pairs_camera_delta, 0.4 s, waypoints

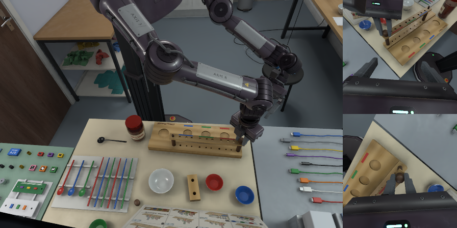R 278 103 817, 9 63 77, 59 59 -55, 21. L 349 -28 859, -51 80 32, -58 -60 55, 110. Base. Camera 831, -9 -63 -77

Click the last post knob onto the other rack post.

R: position x=+0 y=+2 z=+1 rotation rx=-0.6 ry=+0.0 rz=+0.2 grip=+13 | L: position x=-1 y=+0 z=+0 | base forward=+0 left=+0 turn_left=+0.0
